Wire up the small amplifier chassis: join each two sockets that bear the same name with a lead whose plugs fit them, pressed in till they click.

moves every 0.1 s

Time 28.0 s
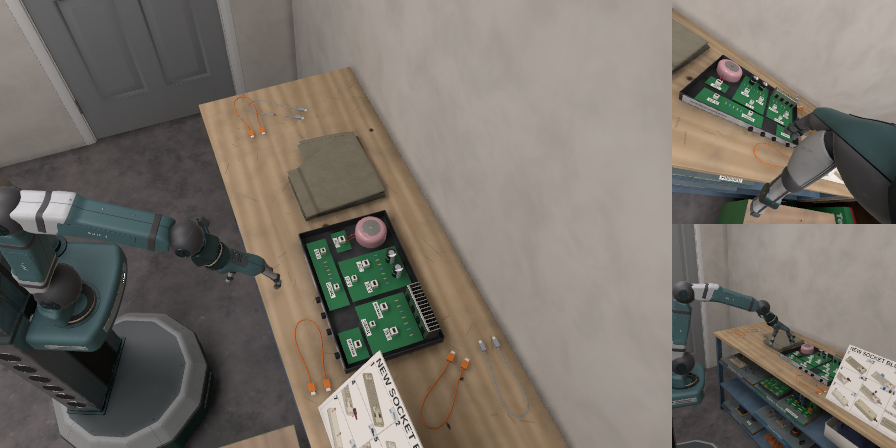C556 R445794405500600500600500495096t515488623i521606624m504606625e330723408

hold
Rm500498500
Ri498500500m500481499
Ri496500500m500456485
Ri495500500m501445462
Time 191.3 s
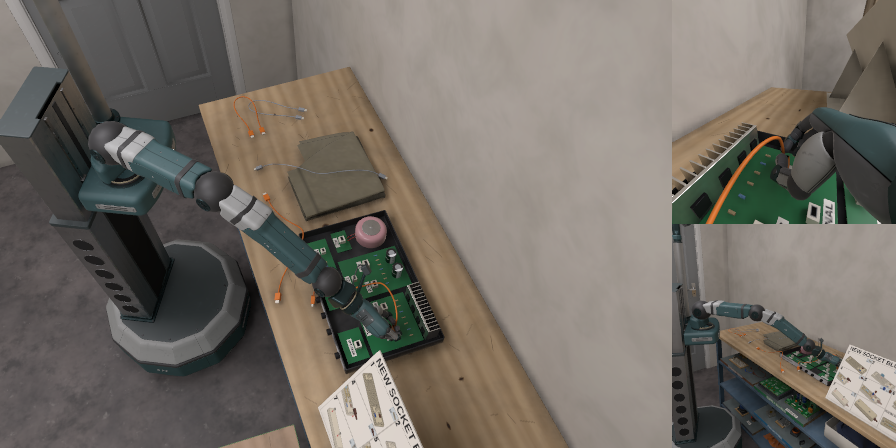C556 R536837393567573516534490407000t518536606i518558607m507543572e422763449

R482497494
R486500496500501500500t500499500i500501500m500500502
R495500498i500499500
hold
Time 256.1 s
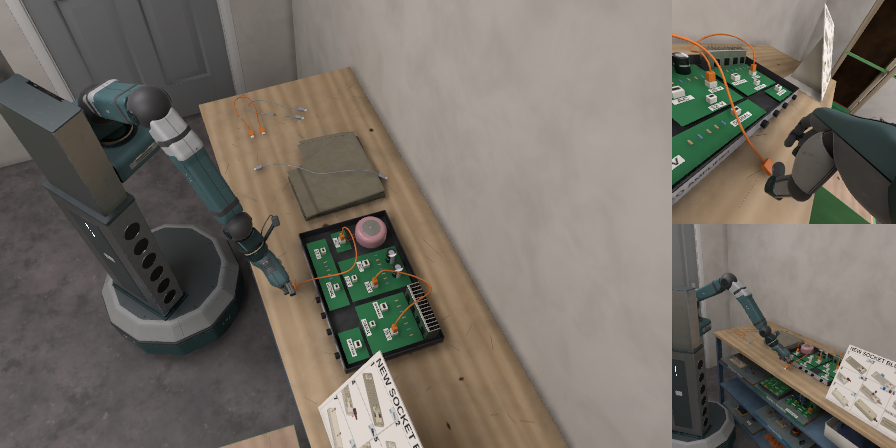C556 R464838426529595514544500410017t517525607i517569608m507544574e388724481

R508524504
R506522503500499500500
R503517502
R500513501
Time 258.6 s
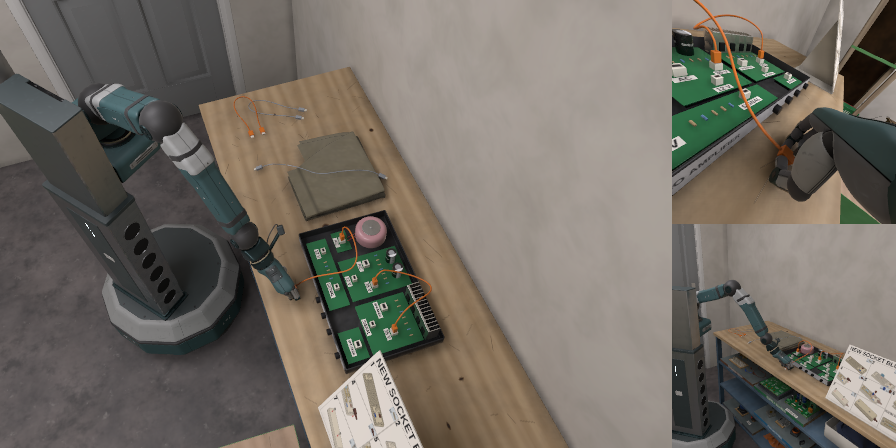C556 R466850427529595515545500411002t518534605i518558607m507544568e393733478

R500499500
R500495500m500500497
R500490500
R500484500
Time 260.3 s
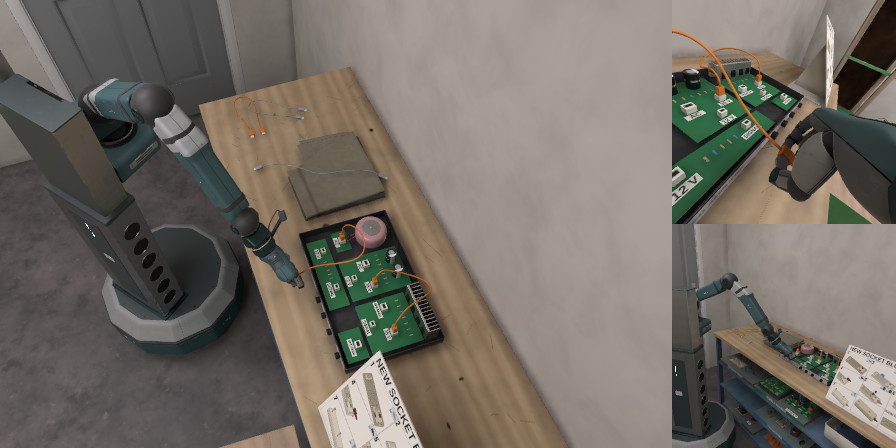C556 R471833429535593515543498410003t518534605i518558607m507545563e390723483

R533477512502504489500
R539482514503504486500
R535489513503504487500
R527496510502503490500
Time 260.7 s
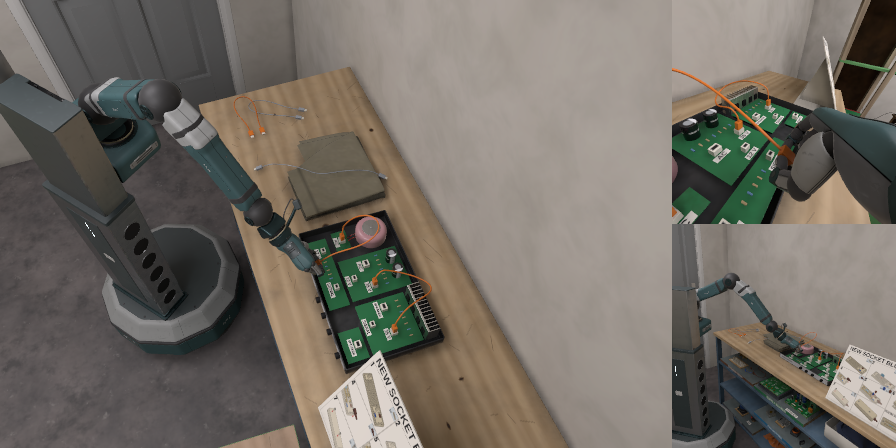C556 R487827434551584516537494407003t518534605i518558607m507545563e393724487

R522500509502502492500
R523502509502502492500
R530506511504503489500
R537512513505503486500
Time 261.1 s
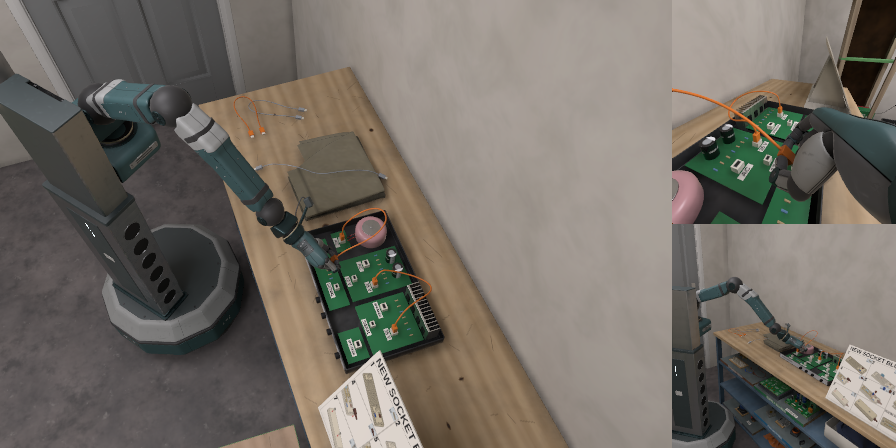C556 R497827438561577517534494406003t518534605i518558607m507545563e398730488

R537519513505503486500
R532523512505502488500
R521519508503501491500
R512512505502501494500
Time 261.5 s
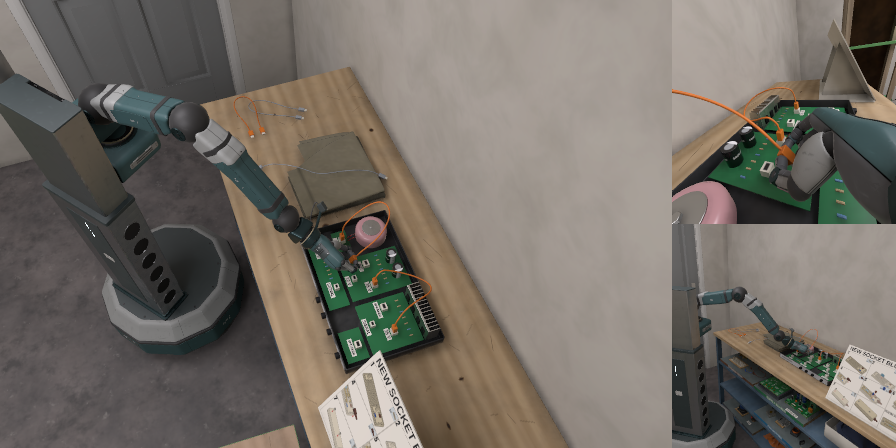C556 R511836443574564520530494405003t518534605i518558607m507545563e405745489

R505505502
hold
hold
hold
hold
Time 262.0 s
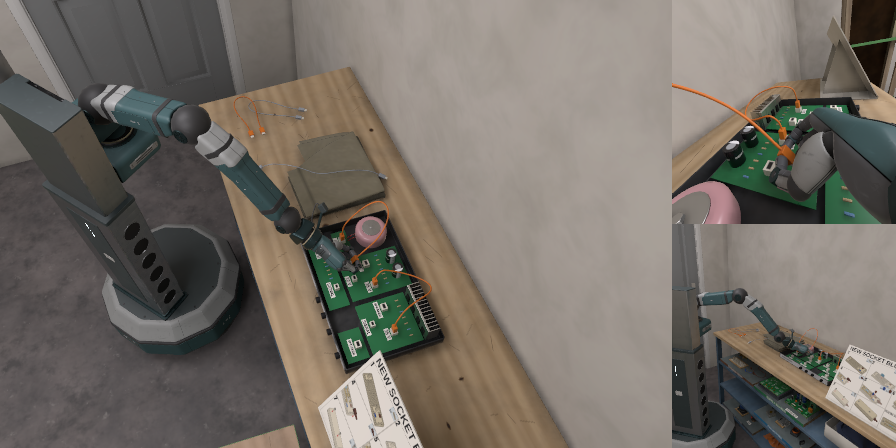C556 R512837443575563520529495405003t518534605i518558607m507545563e406747489

R505500501t502515493i504483489
R511501503500499500500t501512494i503485491
R517502505500498501500t501510495i503487492
R522502506501498501500t501509496i502488493
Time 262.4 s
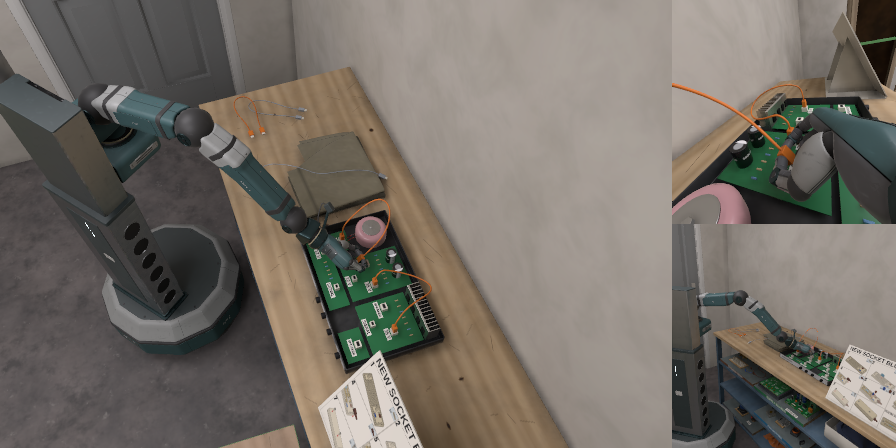C556 R518837445575563521531495405003t517534606i518558607m507545563e407750490

R524501507501498500500t501508497
R523503507500498500500i502489494
R516507504t501508496
R507510502t501508496i502490494
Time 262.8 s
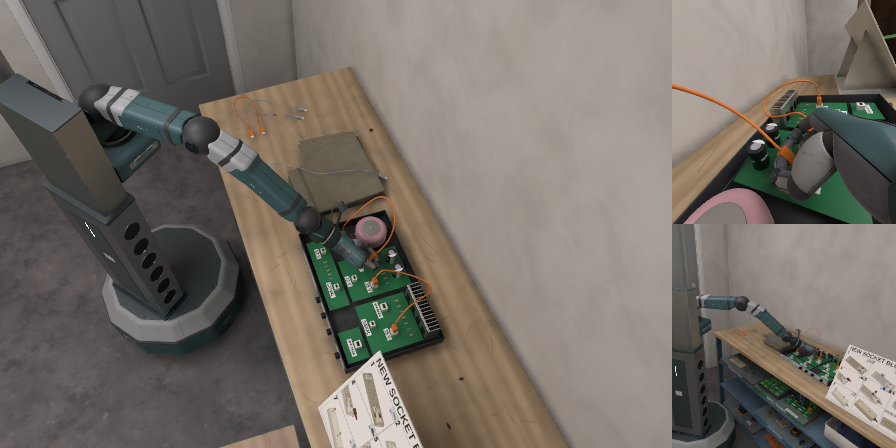C556 R526840447574563524534496406004t517533607i518558607m507545563e409760492

R500509500
R495506499i502490495
R492502498500501500500t501507497
R491499497
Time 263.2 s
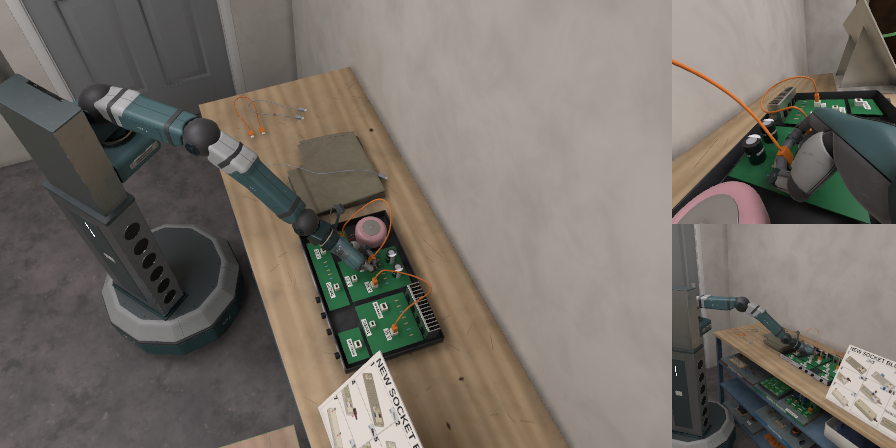C556 R524841447574563523533496406004t518533607i518558608m507545563e409761492

R491498497500501500500
R492498497
hold
hold
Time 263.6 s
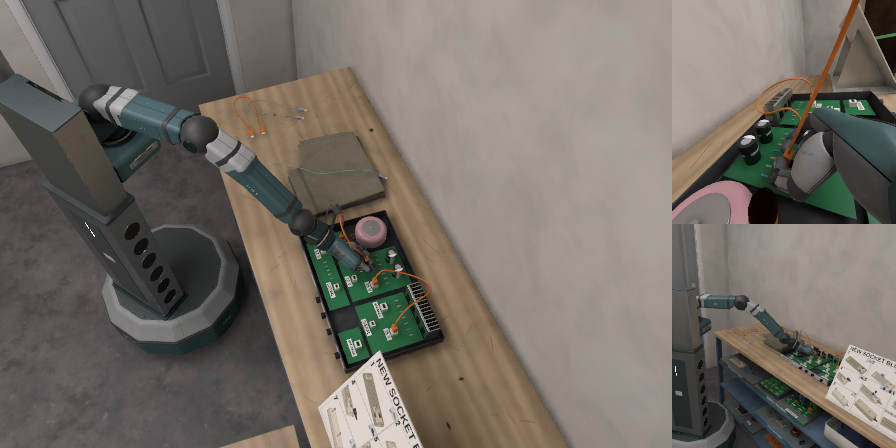C556 R522841446574563523532496406004t518533607i518558608m507545563e409758491

hold
hold
hold
hold
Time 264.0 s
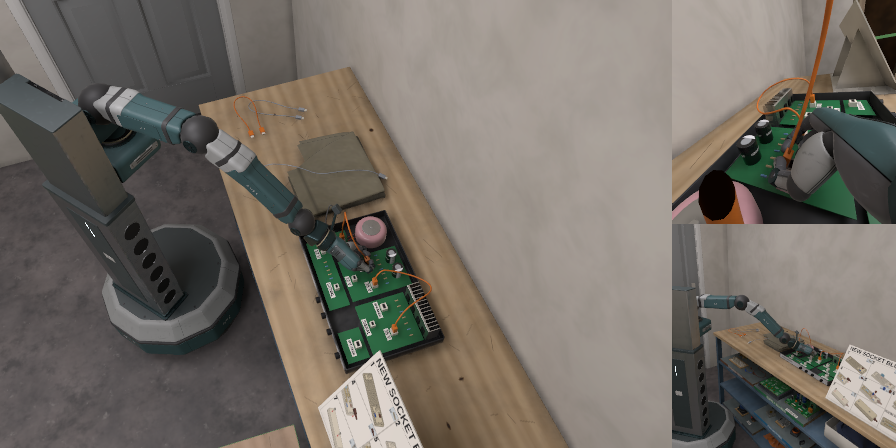C556 R522841446574563523532496406004t518533607i518558608m507545563e409758491

hold
R501498500
R502496501t501513493i503487491m500500501
R500492500t501517491i503484489
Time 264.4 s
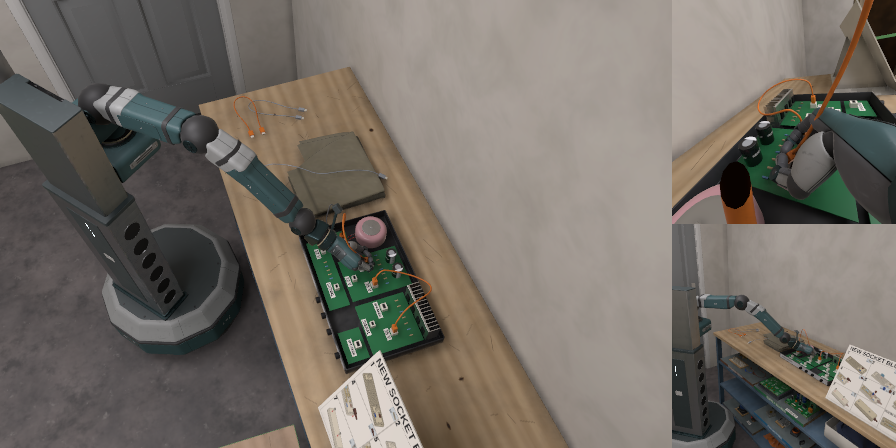C556 R522840446574563523533496406000t519538604i520550603m507545563e409758491

R497490499t501511494i502492496m500500499
R495491498t500506497i500496499
R494495498500501500500t500508496i501493497
R496498499t501511494i502490495
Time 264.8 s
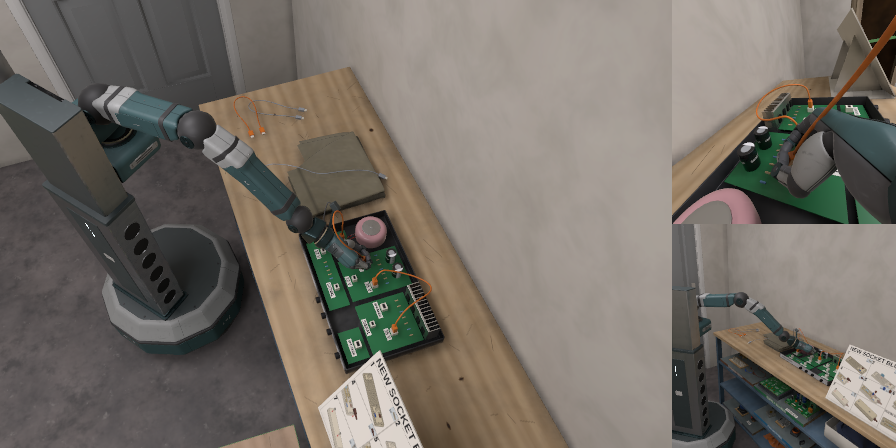C556 R520837445574563522532496405000t519540604i520550605m507545562e408753491

hold
R500499500t501512493i502489494
Rt501513493
Rt501514493i502488493
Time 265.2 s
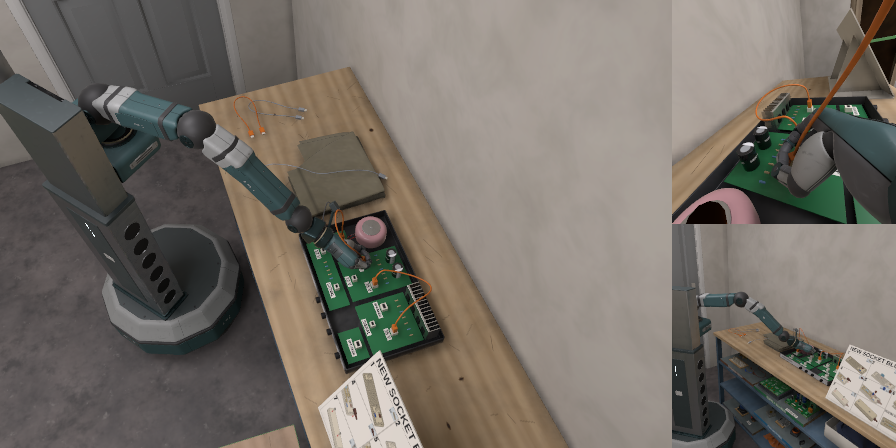C556 R520837445574563522532496405000t519540606i520549606m507545562e408753491

Rt501514492
Rt501515491i503487491m500500501
Rt501513492i502488492
Rt501510494i502491494
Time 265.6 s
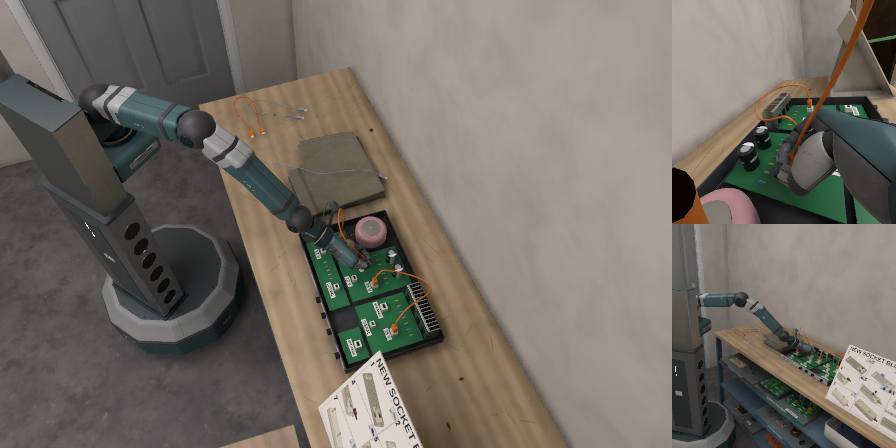C556 R520837445574563522532496405000t518541606i520549607m507545563e408753491

hold
R499499500
R495496500501501501500
R491492499502501502500
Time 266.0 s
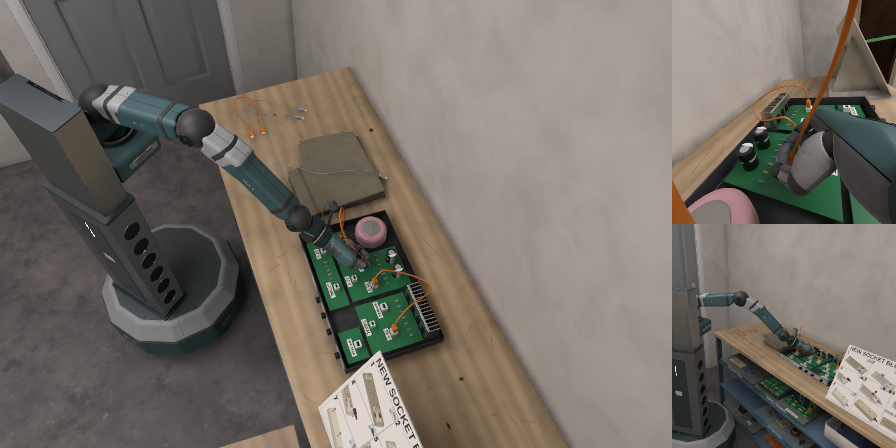C556 R519836445574563522531497405000t518541606i520549607m507545563e408751491

R488488499502501502500
R487487499502501502500
R488489499502501502500
R491492500502501502500
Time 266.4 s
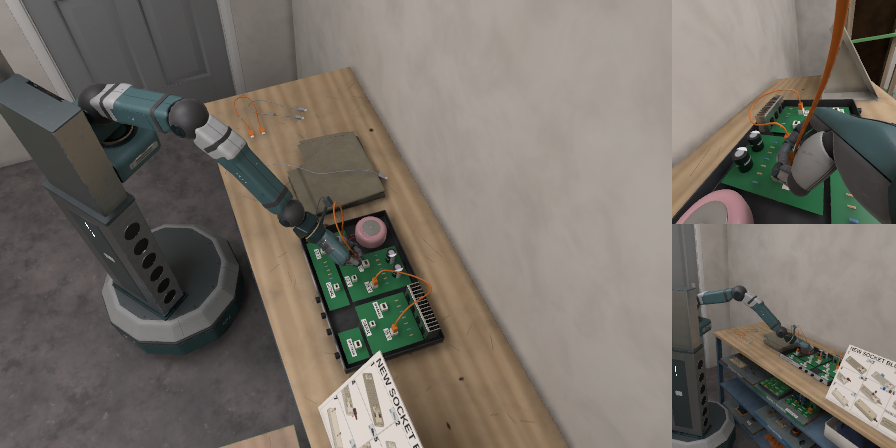C556 R513831444573565523529501404000t518541606i520549607m507545563e405743491

R495496500
hold
hold
hold
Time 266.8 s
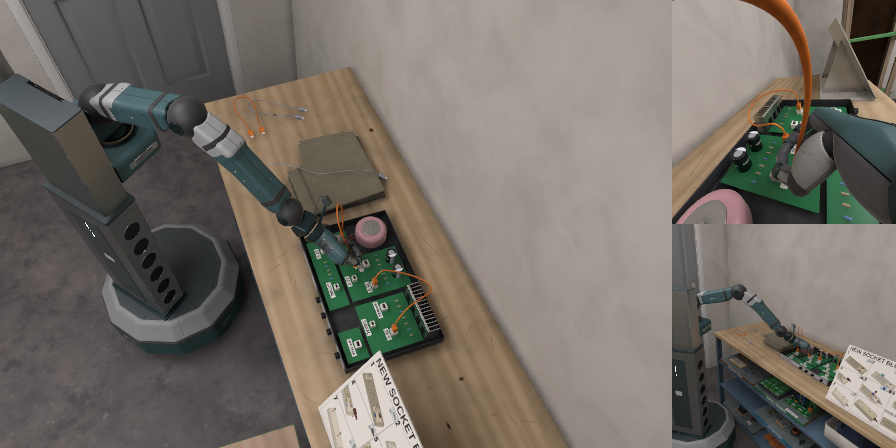C556 R513830444572565523529501404000t518541607i520549607m507545563e405741491

Rt501512492i502489492
Rt501515491i503487491
Rt502517489i504486489
Rt502518488i504484487
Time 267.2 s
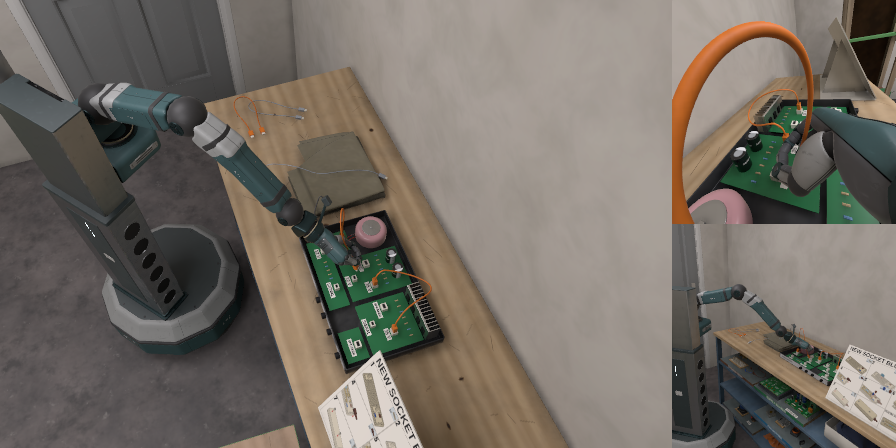C556 R513830444572565523529501404000t518541607i519549607m507545563e405741491

Rt503520486i505482485
Rt503521485
hold
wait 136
R499495498499500500500
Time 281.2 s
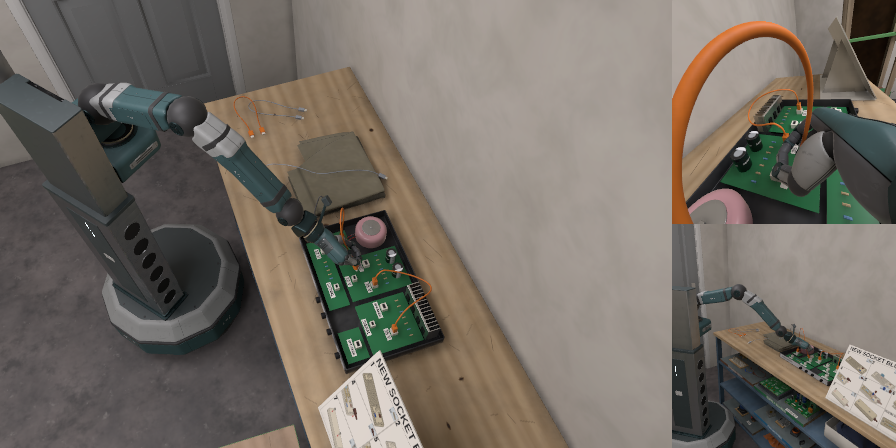C556 R513830444572565523529501404000t518541607i519549607m507545563e405741491

R498489495498499501500
R496480492497499503500
R495473488497499505500
R493469486496498506500
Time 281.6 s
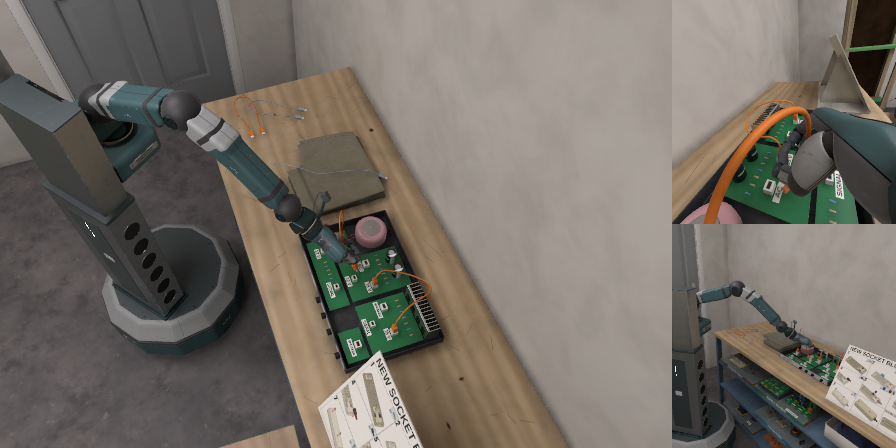C556 R511821440568570521531499405000t518541607i519549607m507545563e402736490

R493467485495498506500
R491468485496498506500
R487470485496498506500
R479478486497499506500
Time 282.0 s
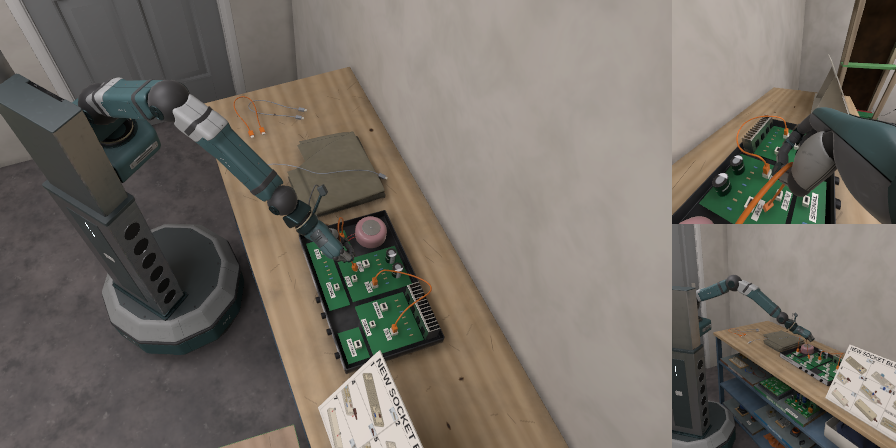C556 R506808434561577518534495406000t518541607i519549607m507545563e397727490

R472486488497500506500
R467492489498501505500
R466496490499501505500
R465499490499501505500
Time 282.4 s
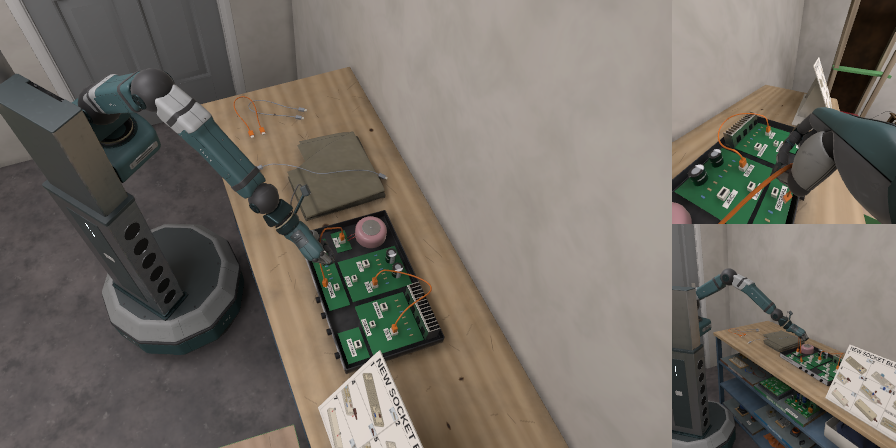C556 R491805429556582515533495406000t518541607i519549607m507545563e390718489

R465499490499501505500
R467498491499501505500
R469498492499501504500
R477499493500501503500
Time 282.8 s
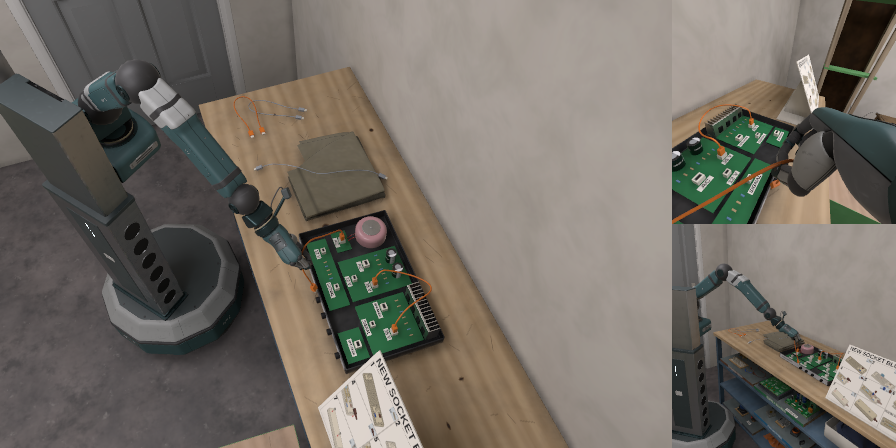C556 R479805426551585513532495405000t518541607i519549607m507545563e384711489

R485500495500501502500
R493500498500500502500
hold
hold
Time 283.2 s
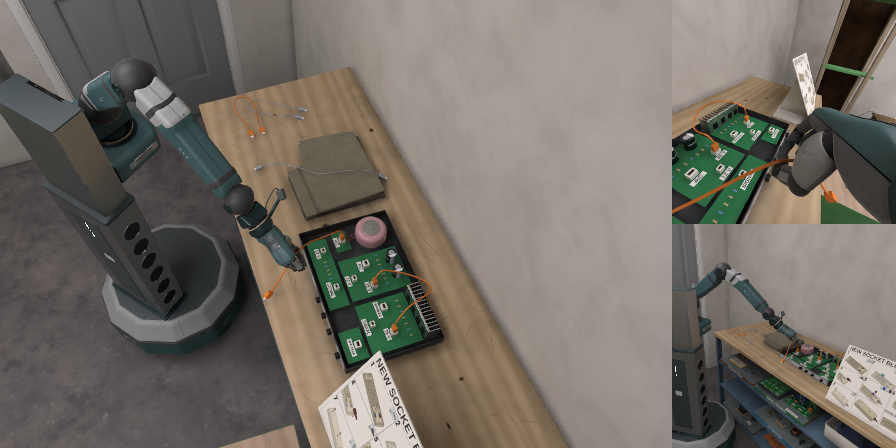C556 R475805424549586513531496405000t518541607i519549607m507545563e382710489

hold
hold
hold
hold
